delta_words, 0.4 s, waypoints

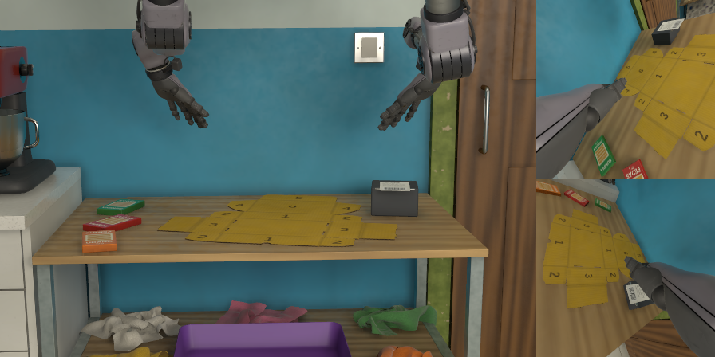R 342 248 1908, 11 99 -13, -63 17 76, 28, tips 55 104 74, 30 140 101, 5 154 102, -20 145 98, -44 120 89. L -225 248 1982, -10 98 -14, -55 -17 -82, 28, tips 55 -104 74, 30 -140 101, 5 -153 102, -20 -145 97, -44 -120 88. Base. Camera 1309, 0 18 98, 100 1 0

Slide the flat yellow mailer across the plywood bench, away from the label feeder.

R down 98 tipaway 0 open 1t500500500i500503497r500500500l500502497 L down 98 tipaway 0 open 1t500500500i500497497r500500500l500498497 B500500500
